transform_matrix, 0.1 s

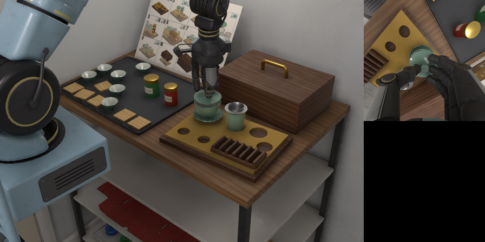R 683 111 136, 4 6 -100, 57 82 7, 18, tips 0 -20 175, 30 17 177, 0 21 178, -30 17 177. Base. Camera -198 -745 838, 56 62 -56, 73 -68 -3
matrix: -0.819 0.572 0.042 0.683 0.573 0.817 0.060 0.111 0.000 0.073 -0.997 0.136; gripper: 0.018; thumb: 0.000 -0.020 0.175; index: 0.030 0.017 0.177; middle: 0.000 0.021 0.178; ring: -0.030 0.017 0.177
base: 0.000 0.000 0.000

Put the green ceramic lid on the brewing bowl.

matrix: -0.819 0.572 0.041 0.683 0.574 0.817 0.059 0.109 0.000 0.072 -0.997 0.131; gripper: 0.003; thumb: 0.000 -0.017 0.173; middle: 0.000 0.017 0.177
